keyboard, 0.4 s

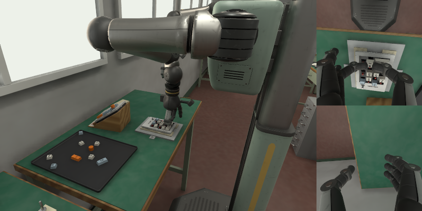R 76 307 1149, 1 100 0, -38 0 -92, 72, tips 0 -45 145, 23 44 147, 0 44 147, -23 44 147. L 71 436 776, 2 100 8, -39 8 -92, 8, tips 0 15 129, 23 -78 145, 0 -11 131, -23 -78 145. Base. Camera 479, 1 41 91, 100 -3 0

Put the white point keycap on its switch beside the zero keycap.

L> f3 z2 thumb 0 5 2 middle 0 -7 3
